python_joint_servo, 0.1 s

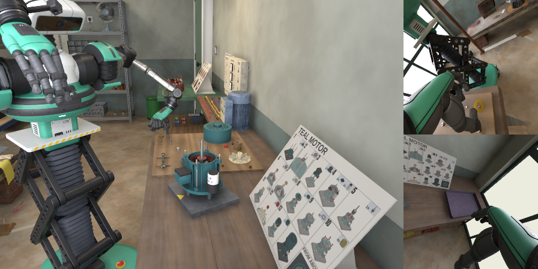R joints 109 60 -69 113 -99 95 -129, 461 -212 424, 0 0 -100, 100 0 0, 96, tips 15 -12 123, 21 106 124, 4 106 125, -13 107 122, -28 104 102. L joints 83 131 -116 108 112 -84 -143, 42 498 44, -1 -1 -100, 36 93 -1, 25, tips 16 -19 106, 17 -75 108, 6 -44 74, -10 -40 66, -22 -39 60. Torso joints 305. Base. Camera 1041 -469 539, -56 75 -35, 80 60 0
right.servo_j([1.901, 1.054, -1.213, 1.979, -1.731, 1.666, -2.257])
right.gripper.move(0.096)
right.move_thumb(0.015, -0.012, 0.123)
right.move_index(0.021, 0.106, 0.124)
right.move_middle(0.004, 0.106, 0.125)
right.move_ring(-0.013, 0.107, 0.122)
right.move_little(-0.028, 0.104, 0.102)
left.servo_j([1.442, 2.283, -2.022, 1.890, 1.957, -1.466, -2.502])
left.gripper.move(0.025)
left.move_thumb(0.016, -0.019, 0.106)
left.move_index(0.017, -0.075, 0.108)
left.move_middle(0.006, -0.044, 0.074)
left.move_ring(-0.010, -0.040, 0.066)
left.move_little(-0.022, -0.039, 0.060)
torso.move(0.305)
base.move(0.000, 0.000, 0.000)

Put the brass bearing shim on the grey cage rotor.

left.servo_j([1.446, 2.277, -2.032, 1.882, 1.954, -1.457, -2.508])
left.gripper.move(0.026)
left.move_thumb(0.016, -0.018, 0.107)
left.move_little(-0.021, -0.039, 0.059)
